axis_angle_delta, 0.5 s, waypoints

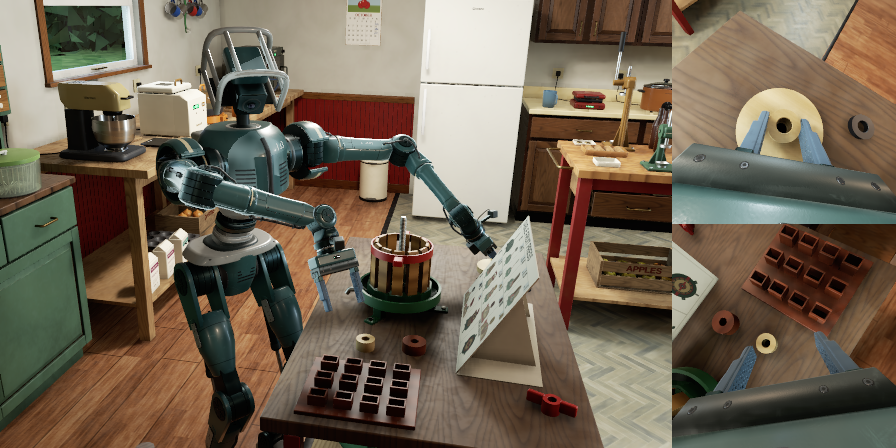R 550 -74 129, 52 -8 -85, -15 -99 0, 82. L 521 622 36, 35 55 -76, 84 -54 0, 41. Base. Camera 1507 -981 799, -70 63 -34, 67 74 2

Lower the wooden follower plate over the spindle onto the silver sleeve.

right position: 7.5 9.3 -5.8; rotation: 0.05 -0.36 0.93 35.7
left position: 0.0 -0.2 1.0; rotation: 0.48 -0.86 -0.14 0.1; gripper: 3.1
base: 0.0 0.0 0.0
